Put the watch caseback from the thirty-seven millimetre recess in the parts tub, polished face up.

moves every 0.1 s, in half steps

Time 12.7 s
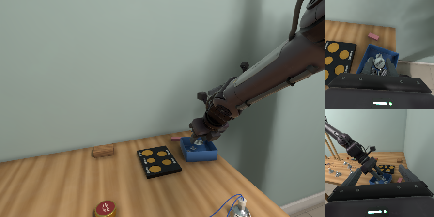C519 R554549431421510440440502580110e670492483 L530586412479578559594500535036e552493305

L504544497
L502530498
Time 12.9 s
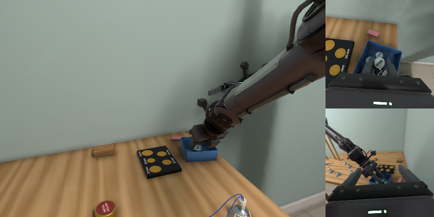C519 R554549431421510440440502580110e670492483 L530591412478578559594500534036e553495307

L502516498
L502506500
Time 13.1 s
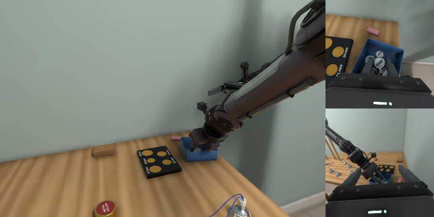C519 R554549431421510440440502580110e670492483 L530593412478578559594500534036e553496308

L502500498500500502500
hold
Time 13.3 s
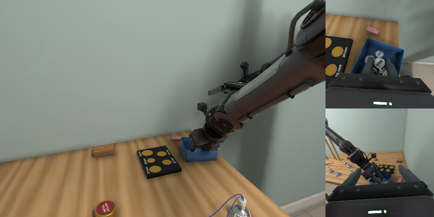C519 R554549431421510440440502580110e670492483 L530593412478578559594500534036e553496308

hold
L500500500500500500507
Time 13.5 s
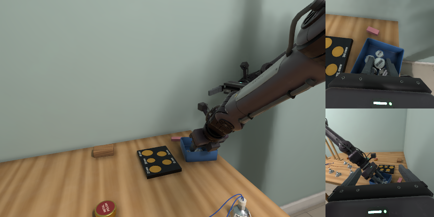C519 R554549431421510440440502580110e670492483 L530593412478578559594500534036e553496308

hold
L502498500
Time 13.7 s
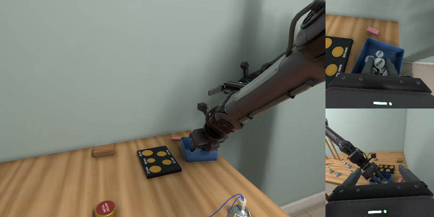C519 R554549431421510440440502580110e670492483 L530593412478578559594500534042e553496308

hold
L502496498
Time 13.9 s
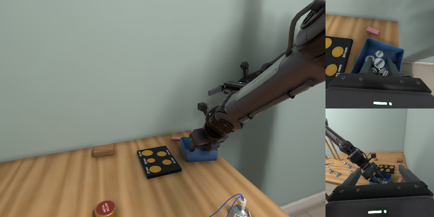C519 R554549431421510440440502580110e670492483 L530593412478578559594500534043e553496308

L502480498502500500500
L502458498504498501500
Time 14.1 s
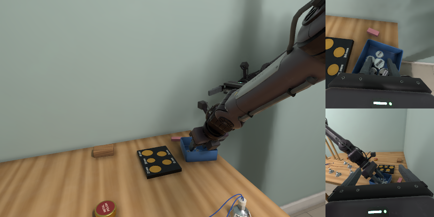C519 R554549431421510440440502580110e670492483 L530591412478577560594500535043e553496307

L505436493506498503500
L508422485506500503540
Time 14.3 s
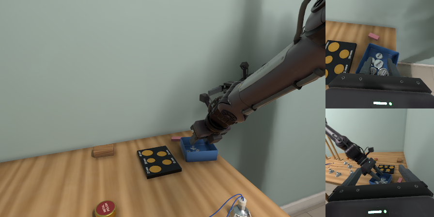C519 R554549431421510440440502580110e670492483 L531583411476575561594501535043e552493303

L510414472506500501540
L515412462508500501540
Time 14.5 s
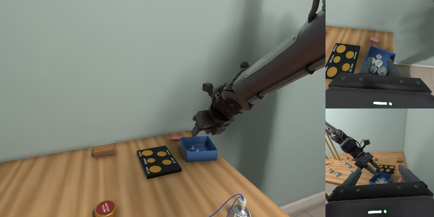C519 R554549431421510440440502580110e670492483 L532573407476574563594500535051e551487297

L519424457508500503540
L517440461506500503540
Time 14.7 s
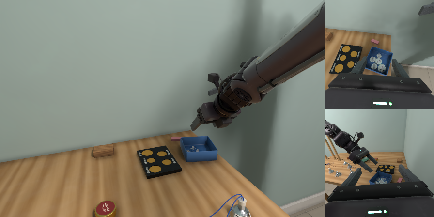C519 R554549431421510440440502580110e670492483 L534566403475572565593500535080e551481290

L511466476504500501537
hold
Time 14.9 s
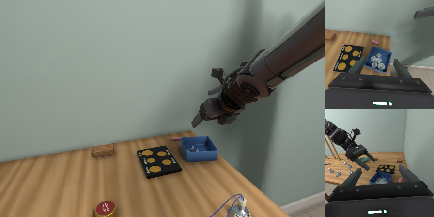C519 R554549431421510440440502580110e670492483 L535563401475571566593500536088e551477287

L502500500
hold
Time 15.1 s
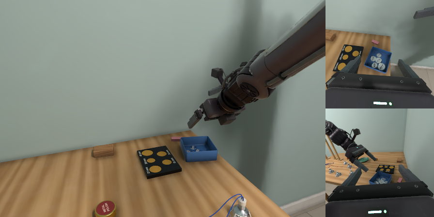C519 R554549431421510440440502580110e670492483 L534563401475571566593500536110e551477287

hold
hold
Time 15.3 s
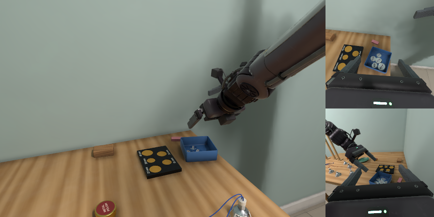C519 R554549431421510440440502580110e670492483 L534563401475571566593500536110e551477287

hold
hold
